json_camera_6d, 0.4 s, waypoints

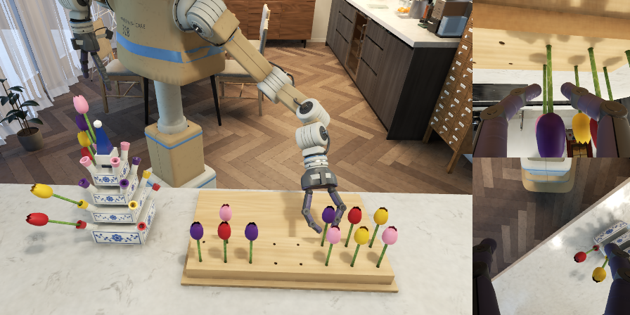R -439 -244 1004, 0 82 58, 73 39 -56, 126, tips 0 -74 146, 0 74 147. L 224 173 799, 10 97 -21, 99 -8 11, 22, tips 0 20 146, 0 -19 147. Base. Camera 714, 0 -82 -57
{"right": {"position": [-0.439, -0.244, 1.004], "rotation": [0.687, -0.420, 0.593, 0.727, 0.393, -0.564], "gripper": 0.126, "thumb": [0.000, -0.074, 0.146], "index": [0.000, 0.074, 0.147]}, "left": {"position": [0.224, 0.173, 0.799], "rotation": [-0.086, 0.223, 0.971, 0.991, -0.080, 0.106], "gripper": 0.022, "thumb": [0.000, 0.020, 0.146], "index": [0.000, -0.019, 0.147]}, "base": [0.000, 0.000, 0.000]}

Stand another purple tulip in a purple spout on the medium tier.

{"right": {"position": [-0.439, -0.244, 1.004], "rotation": [0.687, -0.421, 0.593, 0.727, 0.393, -0.563], "gripper": 0.126, "thumb": [0.000, -0.074, 0.146], "index": [0.000, 0.074, 0.147]}, "left": {"position": [0.224, 0.173, 0.800], "rotation": [-0.086, 0.222, 0.971, 0.991, -0.079, 0.106], "gripper": 0.012, "thumb": [0.000, 0.015, 0.146], "index": [0.000, -0.014, 0.147]}, "base": [0.001, 0.000, 0.000]}
